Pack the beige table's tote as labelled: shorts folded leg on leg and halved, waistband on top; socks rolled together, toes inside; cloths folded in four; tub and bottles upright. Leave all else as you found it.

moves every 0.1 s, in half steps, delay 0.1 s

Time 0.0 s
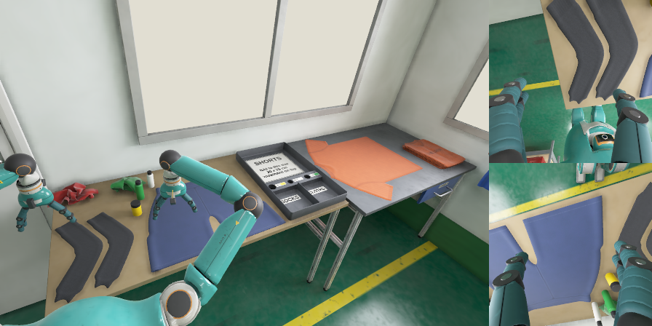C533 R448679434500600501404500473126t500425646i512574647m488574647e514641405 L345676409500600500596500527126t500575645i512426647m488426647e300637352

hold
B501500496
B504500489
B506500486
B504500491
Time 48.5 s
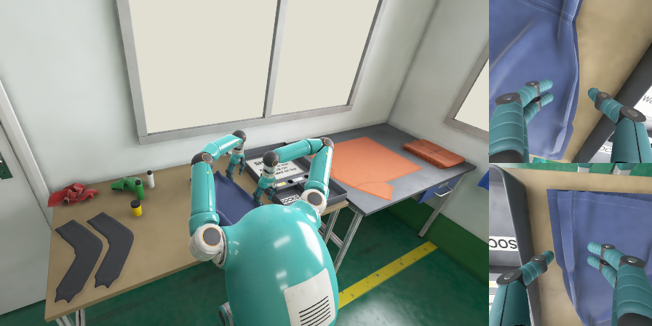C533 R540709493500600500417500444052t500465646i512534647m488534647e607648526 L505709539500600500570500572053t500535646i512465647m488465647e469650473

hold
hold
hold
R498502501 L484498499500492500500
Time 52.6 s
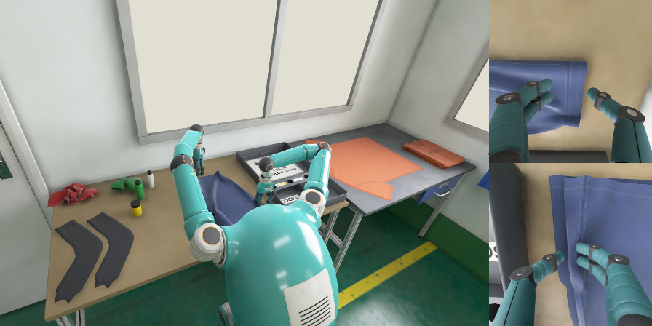C533 R543723498507599489417500444013t500485645i512514647m488516646e608657528 L452706542501600500456500590053t500535646i512465647m488465647e449651467

R504500502i500495500m500496500
R502500503t500505500i500495500m500495500
Rt500505500i500495500
R500500500i500495500m500495500
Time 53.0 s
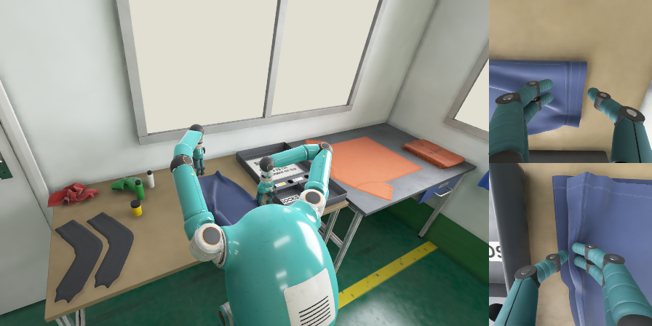C533 R543723498507599489417500444003t500490645i512509647m488511646e609657528 L452706542501600500456500590053t500535646i512465647m488465647e449651467

Rt500505500i500495500m500495500
Rt500505500i500495500m500495500
Rt500505500i500494500m500495500
Rt500505500m500494500
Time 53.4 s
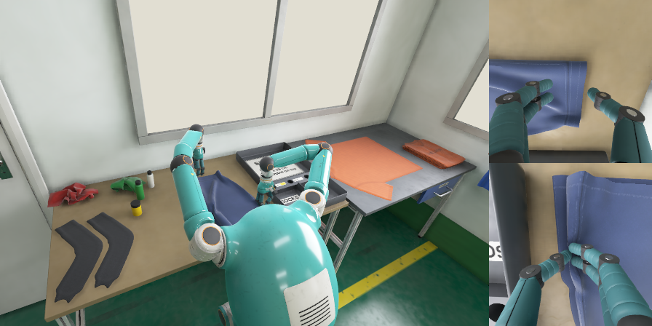C533 R543723498507599489417500444000t500495646i512505647m488507647e609657528 L452706542501600500456500590053t500535646i512465647m488465647e449651467

hold
R500498500t500506497i500494497m500495498
R496492498501500502500t500516491i500486493m500488494
R490486497504500502500t500524485i500480489m500482490
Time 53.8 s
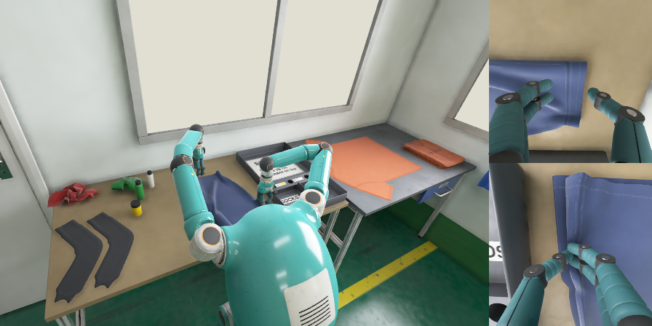C533 R543722498507599489417500444000t500498646i512503647m488503647e609656528 L452706542501600500456500590053t500535646i512465647m488465647e449651467

R482480493505500504500t500524484i500479488m500481489
R475480489506502505500m500482490
R469488485505502504500t500522486e465480503
R465496483e452486505
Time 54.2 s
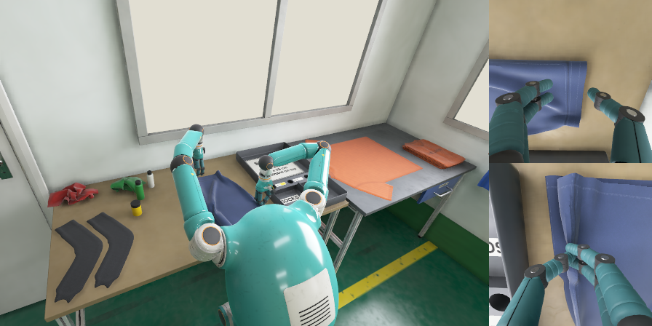C533 R538719496504600494417500445000t500500644i512501646m488501646e604653529 L452706542501600500456500590053t500535646i512465647m488465647e449651467

R463500483
R464502482
R467510482
R472518486
